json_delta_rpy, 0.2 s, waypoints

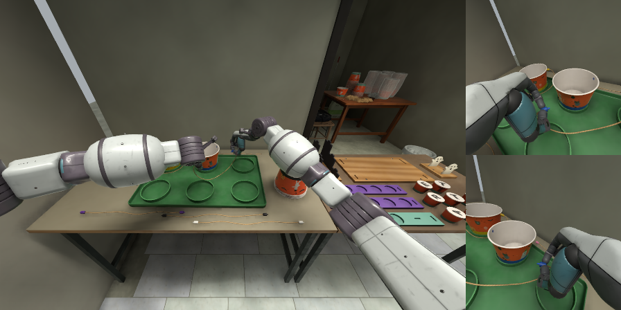R 934 -5 933, -5 32 -95, 94 34 7, 0, tips 24 44 132, 27 69 135, 9 56 78. L 799 177 943, 32 -16 -94, -63 -78 -8, 0, tips 26 -45 133, 28 -69 135, 9 -56 79. Base. Head 0 35. Camera 225 -1 1411, 82 0 -57, 0 -100 0

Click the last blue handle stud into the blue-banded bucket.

{"right": {"position": {"x": 3.0, "y": -2.4, "z": -5.8}, "rotation": {"roll": 2.0, "pitch": 0.5, "yaw": -1.0}, "thumb": {"thumb_x": 1.3, "thumb_y": 8.1, "thumb_z": -3.7}, "index": {"index_x": 1.1, "index_y": -7.6, "index_z": -3.8}, "middle": {"middle_x": 0.0, "middle_y": 0.0, "middle_z": -0.1}}, "left": {"position": {"x": -0.3, "y": 0.7, "z": -13.2}, "rotation": {"roll": 1.9, "pitch": 1.3, "yaw": 1.7}, "thumb": {"thumb_x": 1.2, "thumb_y": -8.6, "thumb_z": -4.0}, "index": {"index_x": 1.1, "index_y": 8.0, "index_z": -4.8}, "middle": {"middle_x": 0.0, "middle_y": 0.0, "middle_z": -0.1}}, "base": {"forward": -0.1, "left": 0.0, "turn_left": 0.0}}
